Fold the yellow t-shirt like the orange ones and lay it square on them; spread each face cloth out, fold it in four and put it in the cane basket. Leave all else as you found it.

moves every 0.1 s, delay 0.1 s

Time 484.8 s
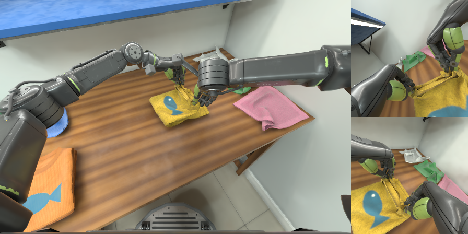C552 R519602346474596507551508585000t514537625i521550626m501551626r488547622l472549610e592539301 L505602372533594502417530454000t515458624i522446627m504446625r487453622l472451610e418566305 E500552

R507515502496499502500 L509513504494500511500
R506512502497500502500 L507511502495500509500
R503509501497499501500 L504508501497499507500
R501505500498499501500 L502505500498499505500
L500502499499500503500
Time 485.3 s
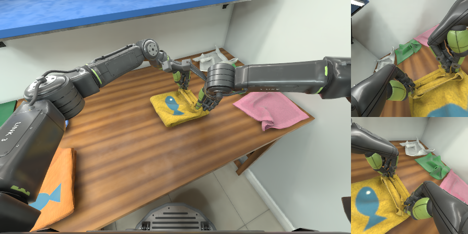C552 R523610347470595499550516585000t514537625i521550626m501551626r488547622l472549610e595544299 L508610374516598492414510451000t515458624i522446627m504446625r487453622l472451610e430563309 E500552

R500500499
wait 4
L499499499
R498499499
hold
L499499499
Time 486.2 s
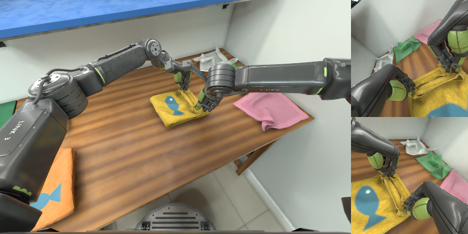C552 R523611347469595499549517585000t514537625i521550626m501551626r488547622l472549610e595545300 L508611374513599491413507451000t515458624i522446627m504446625r487453622l472451610e432562310 E500552

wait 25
Lt506460476m501512494
Rt505535482i498483491m503492495r499505501l499505501 Lt504469483i498518491m501506496r500495501l499495501
Rt502508495i500506500m502509499r498516502l498514501 Lt501496496i499496499m500491500r499486501l498487501
Rt501483500i500520501m501522501r500523501l499526500 Lt501522500i500487499m500481500r499477500l499474500
Rt500476500i499523500m501523500r500523499l501525499 Lt502528501i502481499m500484500r500478500l501479500
Rt500475501i499521499m501518500r501514499 Lt501530501i501480499m500483500r501487499l501487499
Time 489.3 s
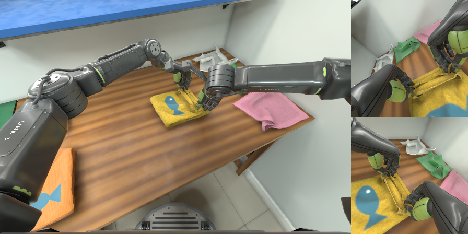C552 R522611347469595499549517585005t515538623i521557626m503560625r486562623l470562611e595545300 L508611374513599491413507451004t515459623i520441626m504438625r487440623l470438611e432562310 E500552

Rt500489500i500511499m501508499r501508499 Lt500512500i501489500m500492500r501491499l502492499
Rt500498500i500504500m501502500 Ll501495499
Lt499498500
Ri500499500
hold
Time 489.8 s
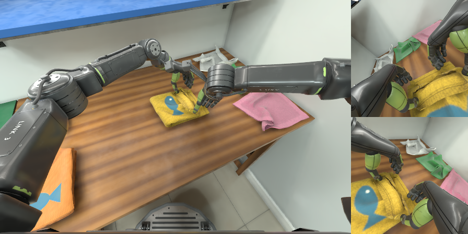C552 R522611347469595499549517585045t515516624i521577625m504577626r488577622l472579610e595545300 L508611374513599491413507451045t515483624i521423625m504423625r487423622l473421609e432562310 E500552

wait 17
R500497499 L499497499
R499494499 L499495499
R498492498 L499492498
R498491497 L499491498
R499490498 L498491499
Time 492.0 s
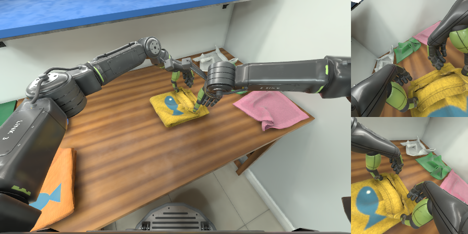C552 R522609347469595499549517585045t515516624i521577625m504577626r488577622l472579610e595544299 L508609373513599491413507451045t515483624i521423625m504423625r487423622l473421609e432562310 E500552

R499491498 L498492499
R499493498 L499493498
R499495498
R499497499 L499497499
hold
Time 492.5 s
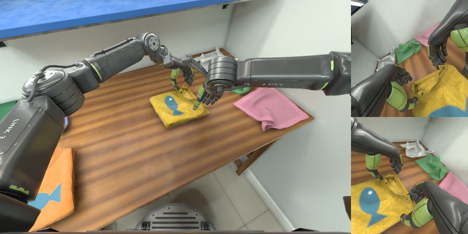C552 R522606346469595499549517585045t515516624i521577625m504577626r488577622l472579610e595542299 L508606373513599491413507451045t515483624i521423625m504423625r487423622l473421609e431560310 E500552

hold
hold
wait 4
Ri500516500m500503500r500516500l502503500
Ri500512501r500517500
Ri500510500r500517499l501503500
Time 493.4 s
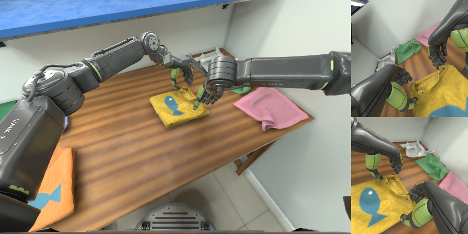C552 R522606346469595499549517585047t515516624i521580626m504577626r488581622l472580610e595542299 L508606373513599491413507451045t515483624i521423625m504423625r487423622l473421609e431560310 E500552

Ri500506500r500510500l500503500
Ri500506500l499503500
Ri500505500r500502500l499503500
Ri500505500l499503500
Ri500505500l500503500
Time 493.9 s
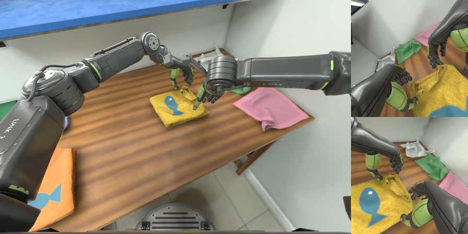C552 R522606346469595499549517585056t515516624i521595626m504580626r488599622l473586610e595542299 L508606373513599491413507451045t515483624i521423625m504423625r487423622l473421609e431560310 E500552

Ri500505499
hold
Ri500502499
Ri500506498
R500498499t500495500i500501499m500502500r500494500l500497500 Lt500505500i500495500m500495500r500495500l500495500
R501492499502501498500i500494499r500488500 L498498497501502498500
